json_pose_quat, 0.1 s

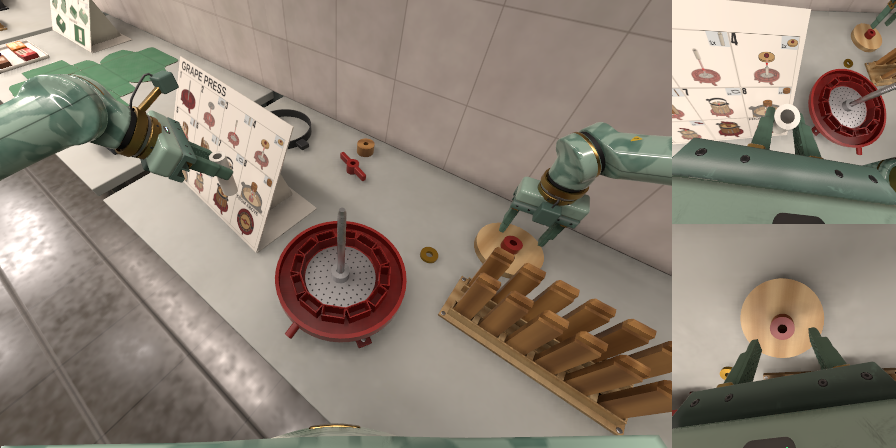R 488 -402 929, 0 0 -100, -49 -87 1, 67. L 532 198 1079, 34 -57 -75, -86 -50 0, 26. Base. Head -1 52. Camera 119 -1 1437, 62 -1 -79, -1 -100 0
{"right": {"position": [0.488, -0.402, 0.929], "rotation": [0.002, 0.967, -0.255, -0.002], "gripper": 0.067}, "left": {"position": [0.532, 0.198, 1.079], "rotation": [0.176, 0.810, -0.466, 0.310], "gripper": 0.026}, "base": [0.000, 0.000, 0.000], "head": [-0.014, 0.906]}

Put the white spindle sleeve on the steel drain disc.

{"left": {"position": [0.527, 0.158, 1.132], "rotation": [0.180, 0.810, -0.464, 0.308], "gripper": 0.016}, "base": [0.000, 0.000, 0.001]}
